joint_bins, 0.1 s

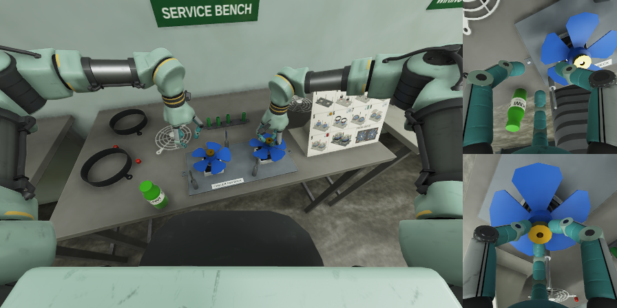R joints 104 27 -119 91 -100 81 -166, 542 -157 117, 0 0 -100, 94 35 0, 27, tips 0 -21 145, 19 11 145, -20 10 146. L joints 105 35 -106 102 -109 97 -33, 499 164 175, 0 0 -100, 36 -93 0, 48, tips 0 32 146, 28 -16 146, -28 -16 147. Torso joints 476. Base. Head 0 52. Camera 104 0 585, 62 0 -79, 0 -100 0

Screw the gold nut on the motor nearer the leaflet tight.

127 128 130 128 126 130 162 22 128 128 128 128 128 128 128 128 128 128 128 128 128 128 128 128 87 128 128 128 128 128 128 128 128 128 128 128 128 128 128 128
